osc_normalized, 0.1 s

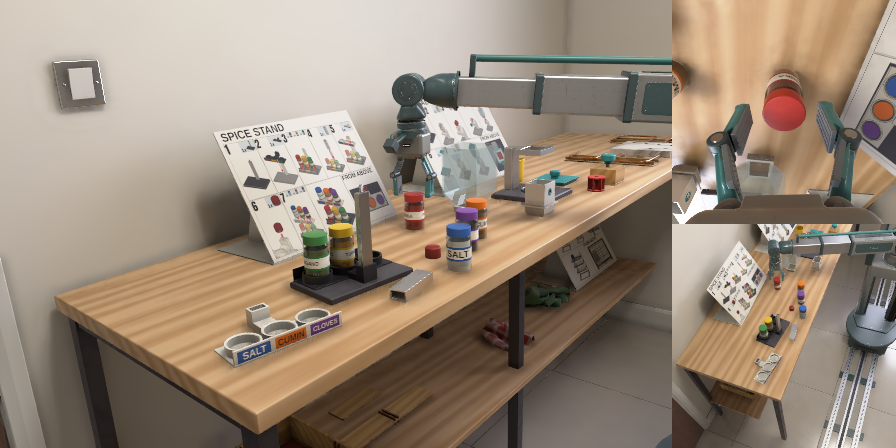R 390 -659 90, 0 0 -100, 18 -98 0, 66. Base. Camera 1442 120 391, -69 -67 -27, -68 73 -7

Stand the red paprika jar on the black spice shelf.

[-0.003, 0.002, -0.023, 0.010, -0.010, 0.000, 0.46, 0.000, 0.000, 0.000]
